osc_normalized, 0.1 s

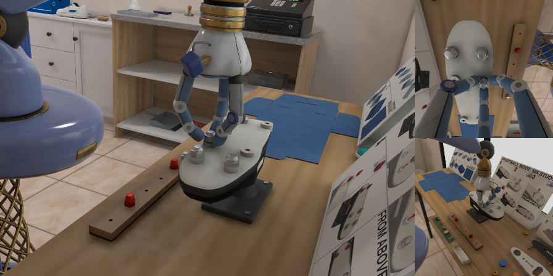R 517 -32 151, -1 0 -100, -88 48 1, 17, tips 0 -16 147, 15 9 146, -13 8 147. Base. Camera 703 -517 356, -34 86 -38, 91 40 8

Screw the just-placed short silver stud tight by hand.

[0.000, 0.000, 0.000, 0.000, 0.000, 0.000, 0.68, 0.000, -0.007, -0.001, 0.000, 0.000, 0.000, 0.000, 0.000, 0.000, 0.000, 0.000, 0.000]
